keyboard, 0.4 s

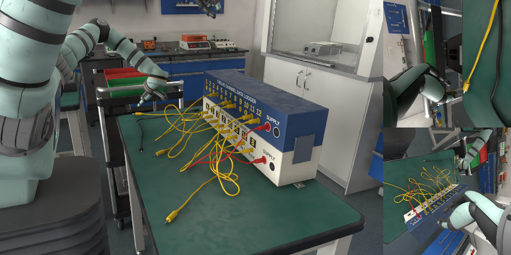R 53 6 694, 56 80 -21, -31 43 85, 9, tips 13 24 104, 13 54 105, 5 37 63. L -240 404 1222, -65 76 0, -3 -3 -100, 9, tips 13 -24 104, 13 -54 105, 5 -36 62. Base. Camera 458, 0 39 92, 100 1 0

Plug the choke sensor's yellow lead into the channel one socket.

L> d1 f4 w1 x1
